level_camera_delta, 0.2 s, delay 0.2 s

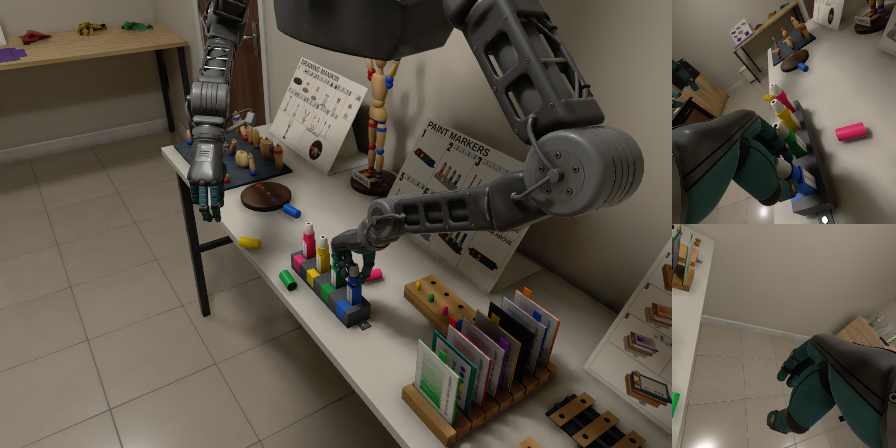R -243 563 923, 0 100 0, -5 0 -100, 40, tips 15 19 125, 23 74 125, 6 75 125, -10 40 66. L 44 670 844, 0 100 0, 70 0 -72, 22, tips 15 -27 124, 24 -65 125, 6 -65 126, -10 -42 56. Base. Camera 1585, 1 54 84, 100 -1 0

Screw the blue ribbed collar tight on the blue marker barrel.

R500500500500500500501t500500500i500500500r500500500 L501498502500445500513t500506500i500494500m500493500r500502507 B500500500
